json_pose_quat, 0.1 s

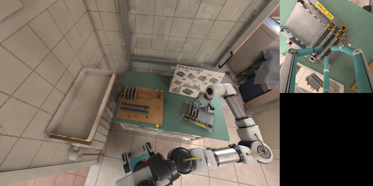R 305 -617 123, -3 -2 -100, 59 80 -3, 29, tips 0 -20 199, 19 11 200, -18 10 200. Base. Camera 156 -37 991, 47 -18 -86, -36 -93 -1
{"arm": {"position": [0.305, -0.617, 0.123], "rotation": [0.008, -0.312, -0.950, 0.016], "gripper": 0.029, "thumb": [0.000, -0.020, 0.199], "index": [0.019, 0.011, 0.200], "middle": [-0.018, 0.010, 0.200]}, "base": [0.000, 0.000, 0.000]}

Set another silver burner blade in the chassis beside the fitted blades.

{"arm": {"position": [0.348, -0.571, 0.127], "rotation": [0.011, -0.174, -0.985, 0.012], "gripper": 0.028, "index": [0.018, 0.010, 0.200]}}
